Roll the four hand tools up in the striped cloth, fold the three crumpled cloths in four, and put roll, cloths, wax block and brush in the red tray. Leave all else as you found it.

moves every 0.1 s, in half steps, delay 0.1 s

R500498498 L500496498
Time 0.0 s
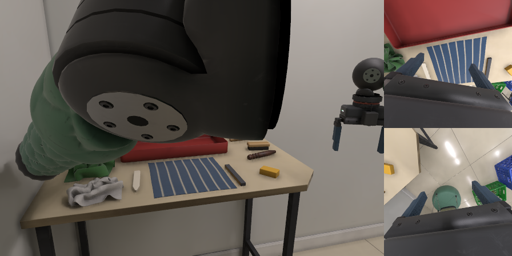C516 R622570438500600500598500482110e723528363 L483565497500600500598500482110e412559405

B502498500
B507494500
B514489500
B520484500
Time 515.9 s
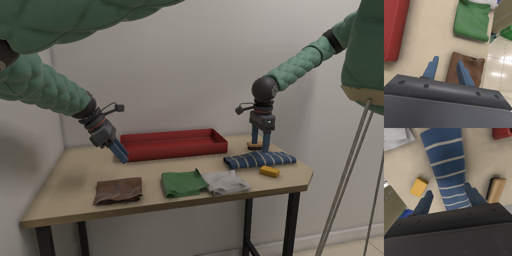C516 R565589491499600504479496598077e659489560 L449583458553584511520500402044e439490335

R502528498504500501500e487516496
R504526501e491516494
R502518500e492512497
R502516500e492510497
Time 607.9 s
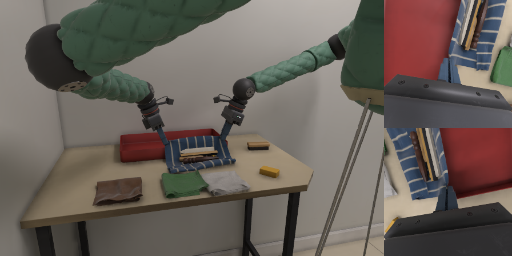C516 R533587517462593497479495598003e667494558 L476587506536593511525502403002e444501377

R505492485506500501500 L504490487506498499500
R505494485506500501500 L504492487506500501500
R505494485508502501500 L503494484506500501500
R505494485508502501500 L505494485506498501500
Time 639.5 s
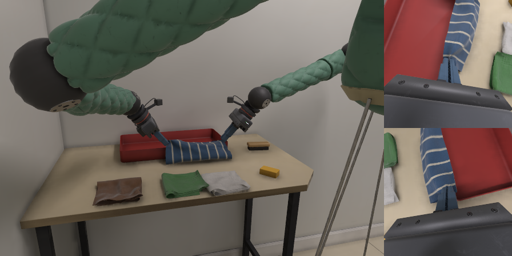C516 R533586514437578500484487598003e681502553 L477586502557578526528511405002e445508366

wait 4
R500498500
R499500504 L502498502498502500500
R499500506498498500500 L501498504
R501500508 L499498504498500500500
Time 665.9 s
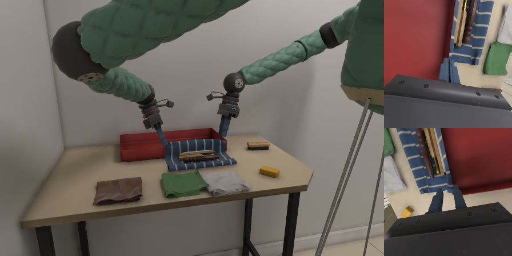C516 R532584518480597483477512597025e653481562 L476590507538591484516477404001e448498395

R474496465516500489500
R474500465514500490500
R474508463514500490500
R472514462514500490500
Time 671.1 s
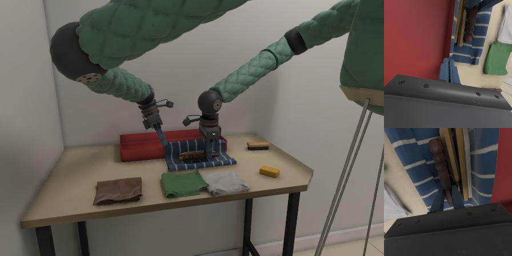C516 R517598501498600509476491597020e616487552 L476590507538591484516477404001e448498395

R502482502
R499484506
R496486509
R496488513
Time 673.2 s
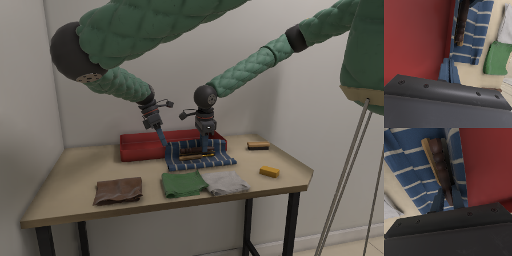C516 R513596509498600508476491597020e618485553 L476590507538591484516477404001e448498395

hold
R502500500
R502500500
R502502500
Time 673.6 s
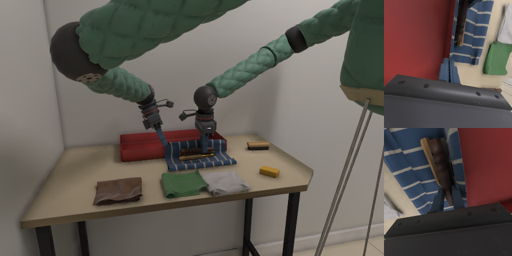C516 R513596509498600509476491597020e617486553 L476590507538591484516477404001e448498395

R502502500500498500510
R504500499500498500504e491502496
R504498499500500500505
hold
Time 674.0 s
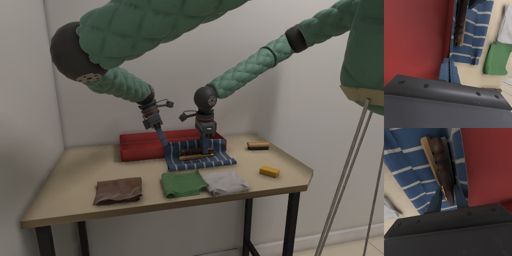C516 R514597509498600509476491597023e617485553 L476590507538591484516477404001e448498395

hold
hold
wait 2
R502496498
R502492498
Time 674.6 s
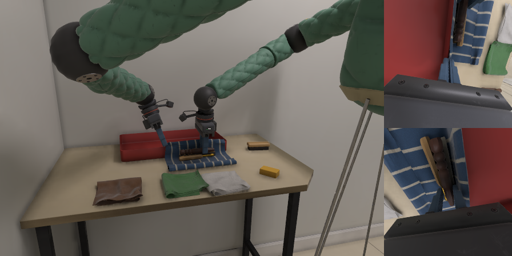C516 R514597509499600509476491597025e617485553 L476590507538591484516477404001e448498395

R503490496
R502488498
R502488498
R504488499
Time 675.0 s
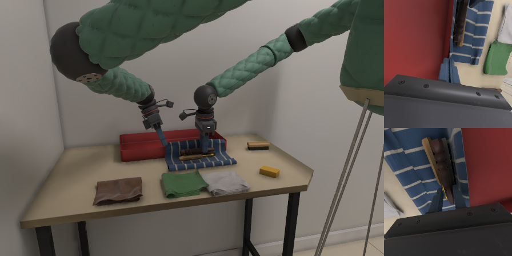C516 R514595509498600509476491597025e617484554 L476590507538591484516477404001e448498395

R504486499
R504482499
R507478497
R509476497
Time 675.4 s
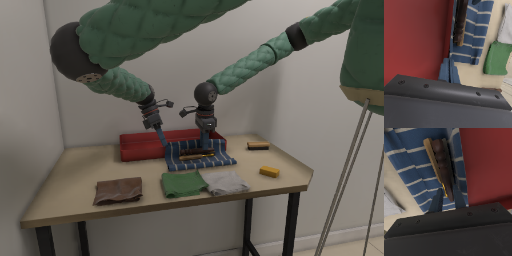C516 R514592509499600509476491597025e618483554 L476590507538591484516477404001e448498395

R509478497
R506486499
hold
hold
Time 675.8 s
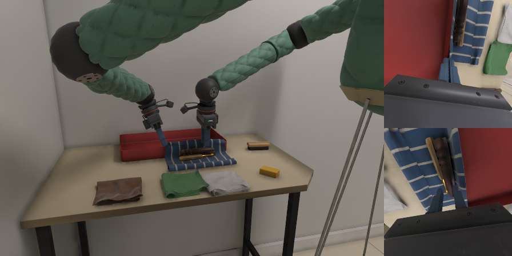C516 R515589509498600509476491597025e619481555 L476590507538591484516477404001e448498395

hold
R508492503500500502492
R515488509498500502485
R521484516496502501500e519492507
R527480521495502503477
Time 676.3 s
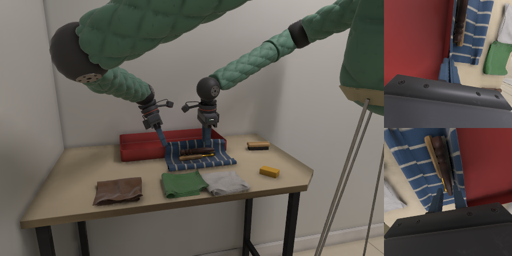C516 R516588510498600508476492597024e621481556 L476590507538591484516477404001e448498395

R528478523495502503500
R529480521496502501500
R526482525496502501500
R524488527495502503500
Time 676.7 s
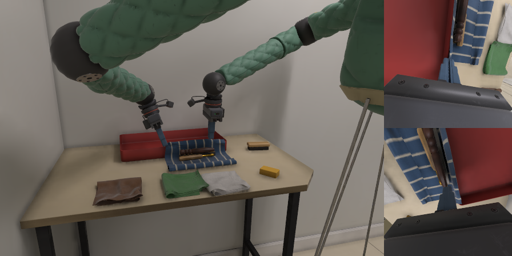C516 R522583515496600504477495597000e632477560 L476590507538591484516477404001e448498395

R521494528495502503500
R521498530
R519500530496500501500e518500503
R519502530495502503500e520498504
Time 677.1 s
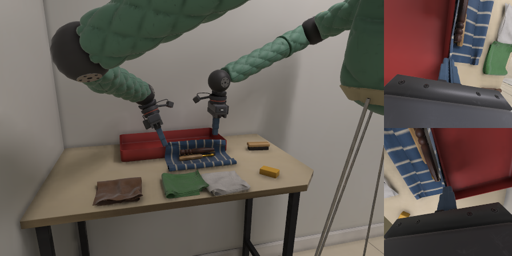C516 R527583522495600501479498598000e640476561 L476590507538591484516477404001e448498395

R516506525e514506501
R511510518
R506518511
R501522504
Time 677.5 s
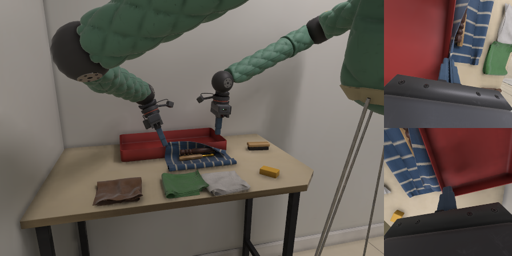C516 R529585527493600499479499598000e643477561 L476590507538591484516477404001e448498395

R500520500
R502514498
hold
hold
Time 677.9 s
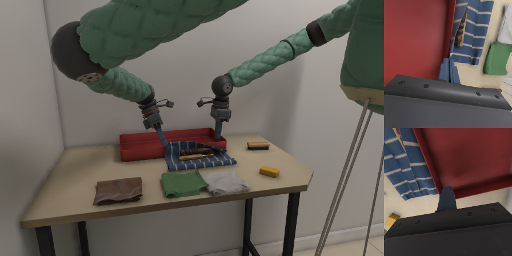C516 R529589528493600499479499598000e643479561 L476590507538591484516477404001e448498395

hold
R500498500
hold
hold
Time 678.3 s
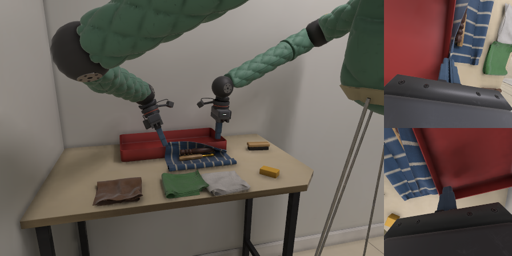C516 R529589528493600499480499598000e643479561 L476590507538591484516477404001e448498395

hold
hold
R503496492 L503496496504500501500
R504496489 L503496494508498501500
R505498483 L503494492512498502500
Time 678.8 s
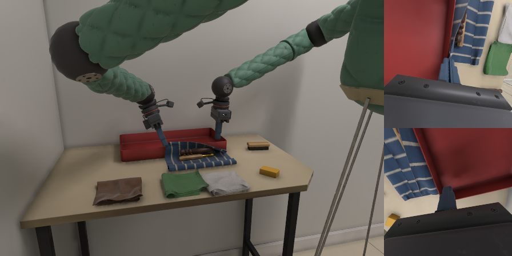C516 R529589527493600499479499598000e643479561 L476590507538592487517480404001e447498393

R506498479 L501492492515498505500
R506498477 L501492492517496505500
R506498477 L503492492518496503500
R506500477498500500500 L504494491518496503500
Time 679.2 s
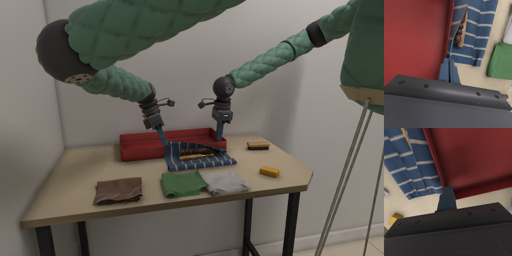C516 R530589522493600500479499598000e642480561 L476588505535594499520492402001e445498384

R506500479 L503496492519496506500
R506498481 L504498491519496506500
R505498483e486504498 L506500489519496506500
R505500483e486504498 L504500487519496507500e495504473
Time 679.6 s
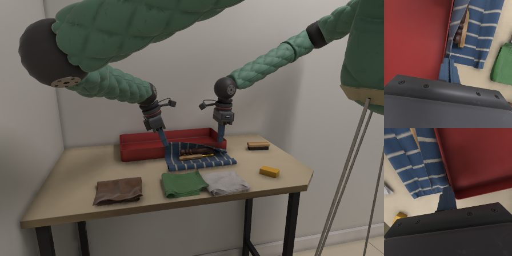C516 R531590518493600499479500598000e642481560 L477589503531594514522507403001e443499375

R505500483e488504498 L504498489519496507500
R505500483e489508496 L504500489519498507500
R505500485 L504504489519498507500
R504504487 L504504491519496506500
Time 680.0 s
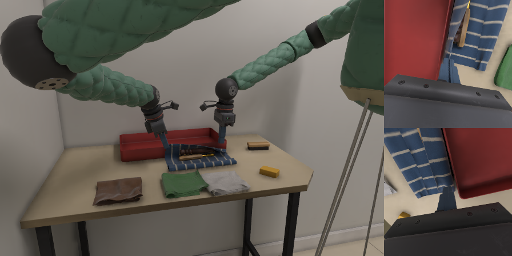C516 R532590515493600499479500598000e641481560 L477589501525593526523520405001e442499369

R504504489 L506504491517496505500
R504504491 L503504492517496507500
R504504491 L505506493517498507500
R504504491 L503506492517498505500
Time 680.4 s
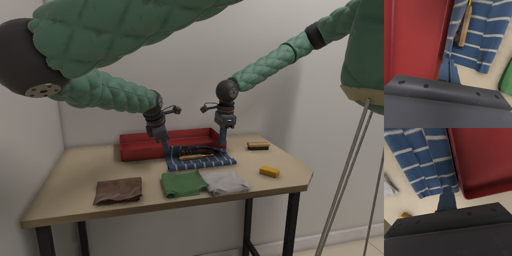C516 R532592513493600499480500598000e641482560 L478591499520590539525534409001e442501361

R504504491 L503504494515496505500
R503504492 L503504494515496505500
R505504493 L505502495514498502500
R505504495 L505502495510500502500
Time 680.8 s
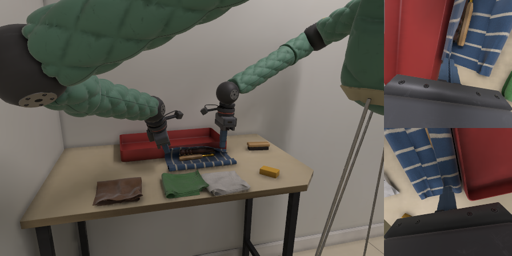C516 R533593511493600499479500598000e640484559 L478593498516585551525546415001e443504353

R503502496 L503500496508500501500
hold
hold
R504498499 L504498501
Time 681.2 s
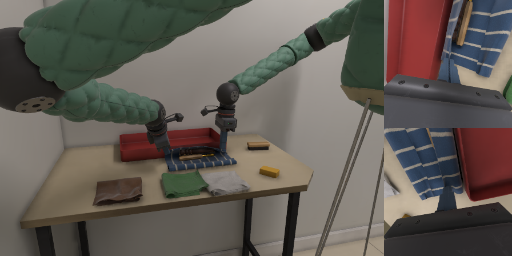C516 R533594510493600499479500598000e640484559 L478593498516583554525549417001e443505351

hold
hold
hold
L504498499
hold
hold
L504496501
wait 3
L502496498500500502510
L502498498500500502506
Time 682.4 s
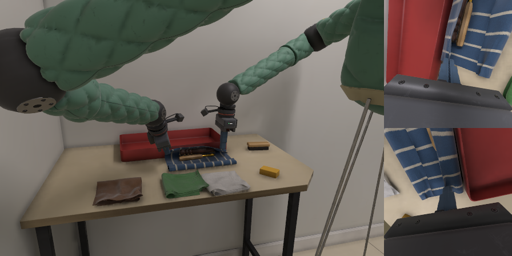C516 R533594510493600499479500598000e640485559 L478593498516583554525549417001e444505352

L504498499500500500508
L504498499
L502498498500500500508
hold
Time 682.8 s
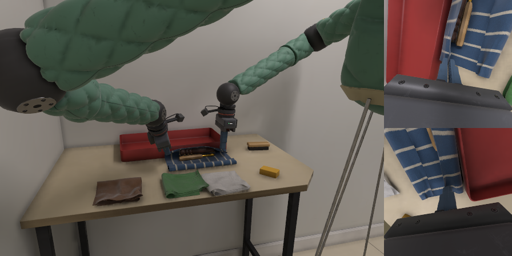C516 R533594510493600499479500598000e640485559 L478593498516583554525549417013e444505352

hold
L503496496
L499492494
L497488491
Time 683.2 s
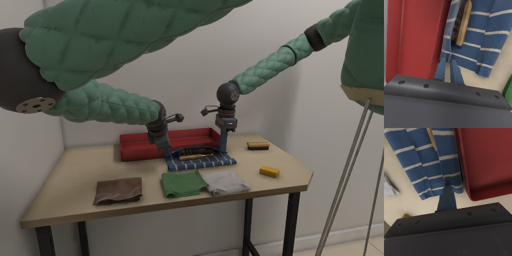C516 R533594510493600499479500598000e640485559 L478593497516583554525549417013e443504351

L497486491500500500503
L497488491
L497488491
L498490487495498503500
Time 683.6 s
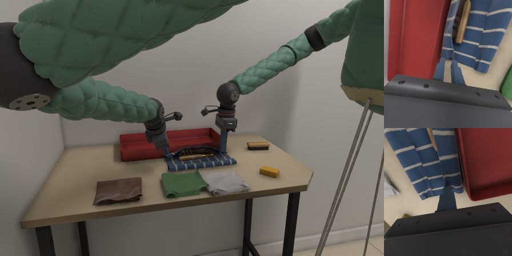C516 R533594510493600499479500598000e640485559 L477591495516583554525549417016e443503349

L501492486489498504503
L503494484485500503500
L505494483483500503500
L505496483483500505500
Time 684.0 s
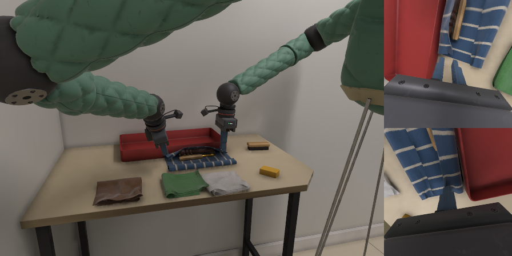C516 R533594510493600499479500598000e640485559 L477590492514587546525542413019e442501349

L505496483483500505503
L503494482483498503500
L504496480481498505500
L508500479481500505500
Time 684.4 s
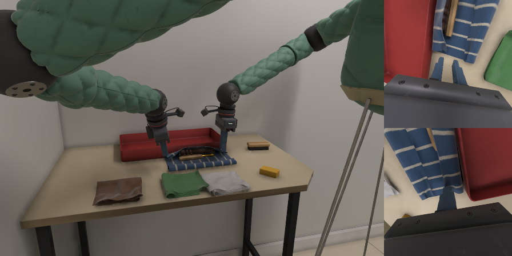C516 R533594510493600499479500598000e640485559 L477590487510594533524530408022e441499353

L509502481481500505504
L511504484481498507500
L513508484481498507500e500498543
L513510482481500507500
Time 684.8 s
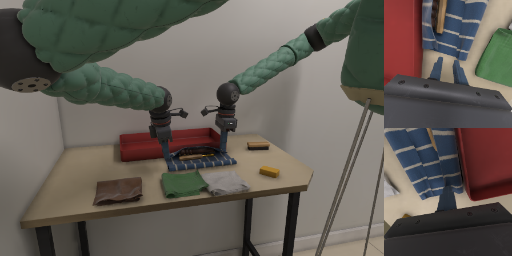C516 R533594510493600499479500598000e640485559 L479592483506598519524517404026e441497358

L513506484481500507504
L515508482479498506500
L513506484482498507500
L510504488487500506500
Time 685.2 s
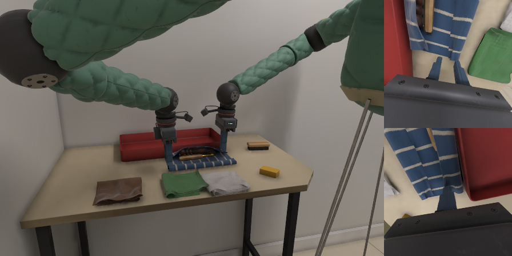C516 R533594510493600499479500598000e640485559 L481594480501600504524504403030e441497365

L507500493491500503500
L505498497
hold
hold
hold
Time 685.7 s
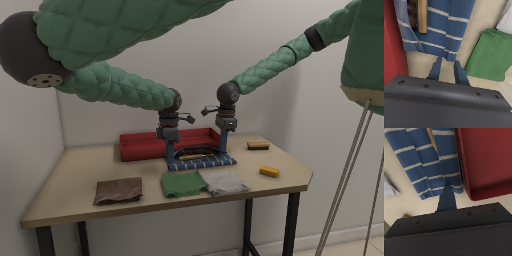C516 R533594510493600499479500598000e640485559 L482595479500600500524500403030e441498367

R502494498
R502492498
R502488498
R502486498
R503486496
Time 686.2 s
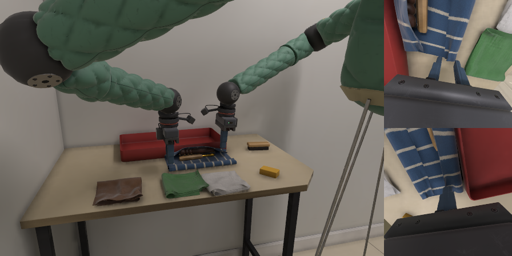C516 R533592510493600499480500598000e640484560 L482595479500600500524500403030e441498367

R503486496500500500510
R503486492500500500508
R506488489500500500511
R509492483502500498500
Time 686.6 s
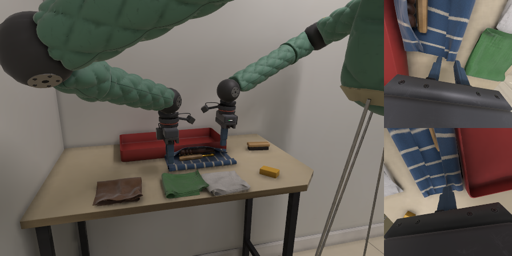C516 R533590509493600498480500598008e641483560 L482595479500600500524500403030e441498367

R510494479502500498510e482498497
R511494475500500498500
R511494475501500496503
R510498477
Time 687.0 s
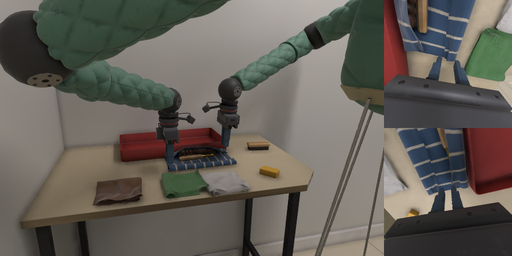C516 R535589504495600500480499598019e639482560 L482595479500600500524500403030e441497367

R508500479500500498503
R510506479500500498500
R510510479500500498503
R507512481500500498500
